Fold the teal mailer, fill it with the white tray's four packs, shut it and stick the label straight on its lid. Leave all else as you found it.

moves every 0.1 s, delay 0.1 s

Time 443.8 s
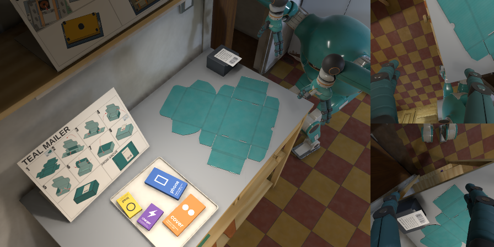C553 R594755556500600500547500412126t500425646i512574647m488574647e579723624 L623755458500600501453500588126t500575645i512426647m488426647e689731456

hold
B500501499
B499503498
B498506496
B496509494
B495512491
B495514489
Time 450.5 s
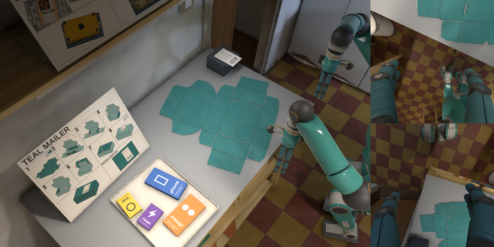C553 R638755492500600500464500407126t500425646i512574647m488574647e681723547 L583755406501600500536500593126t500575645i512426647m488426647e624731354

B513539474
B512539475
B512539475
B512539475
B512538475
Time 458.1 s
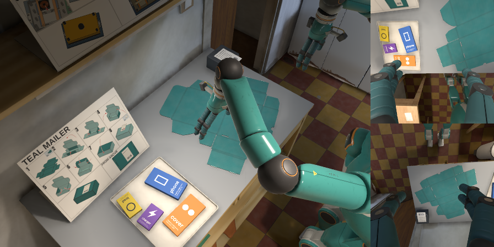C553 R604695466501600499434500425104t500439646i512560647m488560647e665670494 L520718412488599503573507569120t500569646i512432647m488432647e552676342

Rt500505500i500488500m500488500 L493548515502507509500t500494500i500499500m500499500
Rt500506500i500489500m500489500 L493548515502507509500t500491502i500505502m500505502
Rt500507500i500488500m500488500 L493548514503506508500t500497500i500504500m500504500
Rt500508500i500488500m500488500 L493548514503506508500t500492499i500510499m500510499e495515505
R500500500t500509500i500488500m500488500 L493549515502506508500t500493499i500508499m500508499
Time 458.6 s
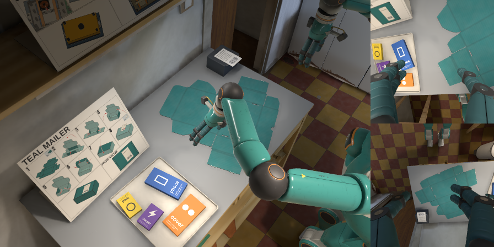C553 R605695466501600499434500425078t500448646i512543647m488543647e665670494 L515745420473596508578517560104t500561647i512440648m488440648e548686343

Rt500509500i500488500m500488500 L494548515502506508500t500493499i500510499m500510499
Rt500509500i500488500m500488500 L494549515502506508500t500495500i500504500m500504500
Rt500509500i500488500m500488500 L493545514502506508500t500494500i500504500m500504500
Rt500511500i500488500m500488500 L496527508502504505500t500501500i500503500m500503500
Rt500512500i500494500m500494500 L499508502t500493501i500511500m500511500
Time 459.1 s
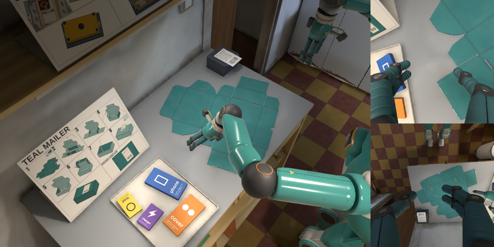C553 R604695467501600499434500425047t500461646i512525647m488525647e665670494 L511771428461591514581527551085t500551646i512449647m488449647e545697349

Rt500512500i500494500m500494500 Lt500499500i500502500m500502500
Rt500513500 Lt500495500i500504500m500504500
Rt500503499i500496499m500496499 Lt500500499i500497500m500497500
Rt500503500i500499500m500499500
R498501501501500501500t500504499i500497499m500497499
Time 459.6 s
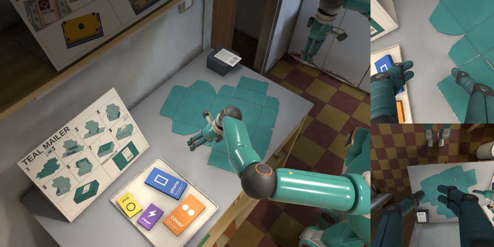C553 R604695467501600499434500425025t500476646i512518647m488518647e665670494 L511772428460591515581527551077t500548646i512454647m488454647e545698349

R495503502502500502500t500513497i500492498m500492498 Lt500501500
R492506504502499503500t500502500i500500499m500500499
R488508507502499505500t500505499i500497499m500497499
R484510509503498507500t500498501i500505501m500505501
R482512511505497508500t500499501e502503503
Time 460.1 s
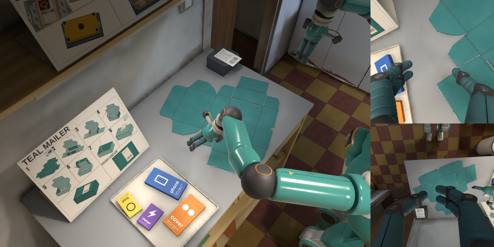C553 R600698469494600503435498424015t500482644i512514645m488514645e665672494 L511772428460591515581527551079t500549646i512453647m488453647e545698349

R478513512506497509500e501502502
R475513515508496511500e502505504
R473516517509494512500e501509506
R471515519510492512500e502507505
R469514520512491513500e502508505
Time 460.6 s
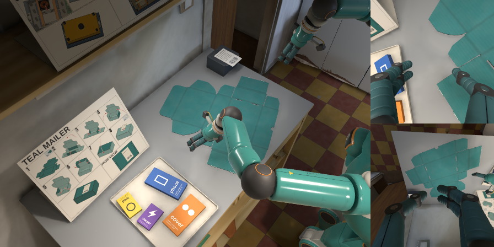C553 R586706477475596515443498418020t500481645i512518646m488518646e665675496 L511772428460591515581527551079t500549646i512453647m488453647e545698349

R468513521515489514500e503509506
R467513520516486514500e504510507
R467512518518484514500e504512508
R467510515520481514500e505512508
R468509510522478514500e505513508
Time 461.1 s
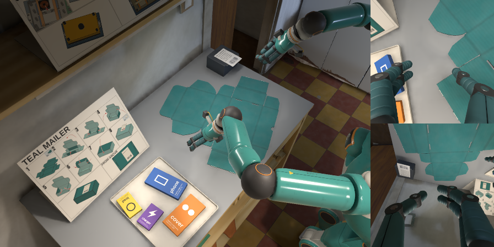C553 R567712488446578531465512407020t500481646i512518646m488518646e666680499 L511772428460591515581527551079t500549646i512453647m488453647e545698349

R470508505524476513500e506513508
R473510497526474512500e505514508
R476511488527471512500e506515508
R481512479528468511500e507515508
R488511475527469511500e508514508
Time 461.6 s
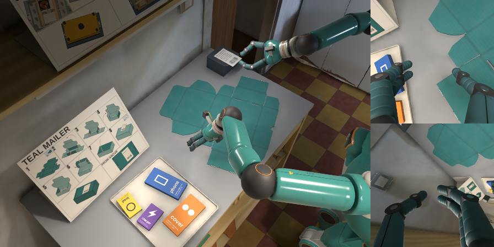C553 R551717486416548525504552415020t500481646i512518646m488518646e668687503 L511771428460591515581527551079t500549646i512453647m488453647e545698349

R495508482522475512500e511515509
R499494497513483514500e516512510
R502483505508488515500e518509509
R504483498511486514500e515508508
R505481483518482514500e511505505
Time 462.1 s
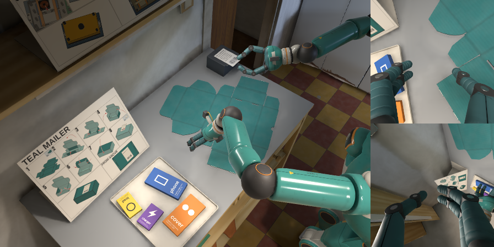C553 R549714480402520501515579440020t500481646i512518646m488518646e674693508 L511772428460591515581527551079t500549646i512453647m488453647e545698349

R507489474522480511500e508506504
R510493470524478510500e507506503
R514503470526478508500
R517510473527480506500
R519517475527480504500
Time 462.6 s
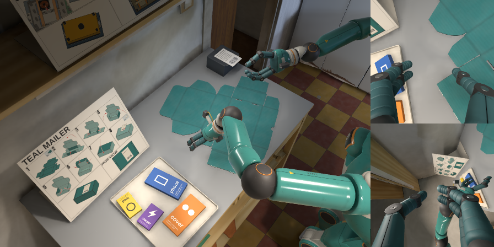C553 R555711465406509468514598486020t500481646i512518646m488518646e680696510 L511771428460591515581527551079t500549646i512453647m488453647e545697349

R519522479528481502500
R520527485528483501500e506501502
R520531491528485499500e507505503
R521536498529486498500
R520536504529487498500e507503502
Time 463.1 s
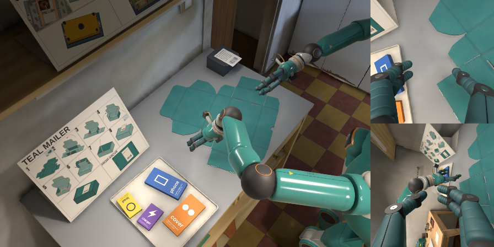C553 R567727456420530449507591542020t500481646i512518646m488518646e683698512 L511772428460591515581527551079t500549646i512453647m488453647e545698349

R518536510528489496500e506504502
R517535516528491496500e505502501
R516534521527492496500e506502501
R515531525526494495500e505503501
R514528528526496495500e504502501
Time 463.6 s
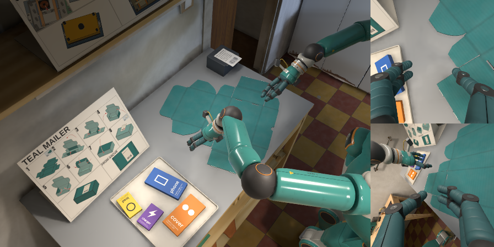C553 R577747465432560458500556583020t500481646i512518646m488518646e687700513 L511771428460590515581527551079t500549646i512453647m488453647e545697349

R512523530524497496500e505502501
R511519531523497496500e505502501
R510516531522498496500e504501501
R509513531520500496500e503501501
R508509530519501497500e503501501
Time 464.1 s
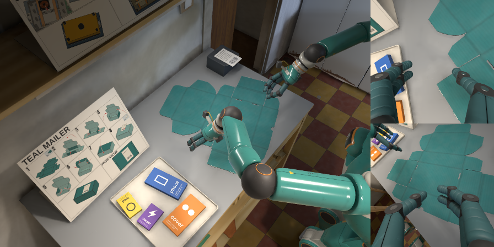C553 R584759482439578486497516599020t500481646i512518646m488518646e690701513 L511772428460591515581527551079t500549646i512453647m488453647e545698349

R507506528517501497500e502500500
R507505526515501497500e503501500
R506502524514501498500e503501500
R505502520512501498500e502502501
R504500516509501499500
